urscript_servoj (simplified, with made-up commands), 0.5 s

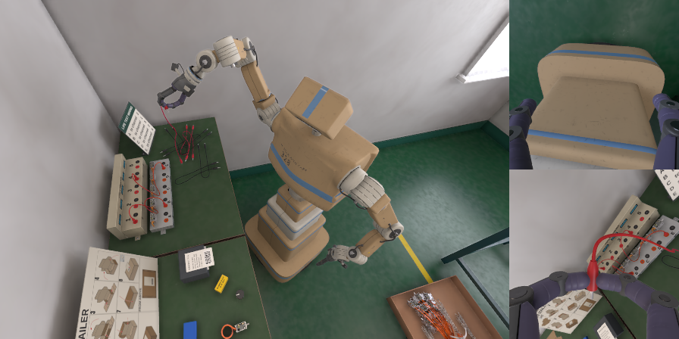R joints 170 26 -128 82 -83 19 -59, 468 -373 1333, 72 -27 -64, -70 -26 -67, 5, tips 0 -12 130, 0 10 130. L joints -32 28 -7 84 -44 -37 -122, 26 314 501, -13 -23 -96, 99 7 -15, 126, tips 0 75 146, 0 -74 147. Torso joints 447. Base. Camera 650 382 1890, -39 -47 -80, -79 61 2
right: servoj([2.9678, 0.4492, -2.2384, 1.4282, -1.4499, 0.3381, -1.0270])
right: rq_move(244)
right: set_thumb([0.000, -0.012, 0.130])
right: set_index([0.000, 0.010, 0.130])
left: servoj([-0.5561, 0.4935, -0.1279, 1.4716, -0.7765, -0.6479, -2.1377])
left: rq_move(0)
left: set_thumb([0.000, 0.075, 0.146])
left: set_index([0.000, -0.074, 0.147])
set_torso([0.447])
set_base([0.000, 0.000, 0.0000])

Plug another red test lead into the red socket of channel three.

right: rq_move(255)
right: set_thumb([0.000, 0.002, 0.120])
right: set_index([0.000, -0.013, 0.114])
